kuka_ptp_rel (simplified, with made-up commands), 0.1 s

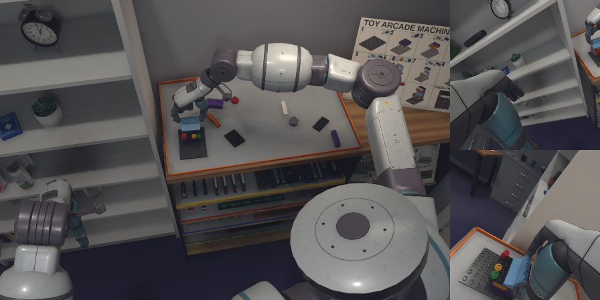R joints 139 30 -98 86 111 -52 -16, 829 45 101, 1 2 -100, 38 93 3, 36, tips 20 20 153, 21 97 155, 9 56 78. L joints 52 91 22 120 91 -90 31, 561 473 275, 0 0 -100, -100 0 0, 119, tips 21 14 152, 30 -130 154, 6 -130 154. Torso joints 271. Camera 28 340 1183, 49 -26 -83, -47 -88 0

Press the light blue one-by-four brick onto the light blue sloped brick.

R: PTP_REL {A1 -0.27, A2 -0.02, A3 -0.03, A4 0.03, A5 -0.22, A6 0.18, A7 0.02}
R: GRIP(21.2)
L: PTP_REL {A1 -0.03, A2 0.03, A3 -0.02, A4 -0.03, A5 0.01, A6 0.05, A7 -0.02}
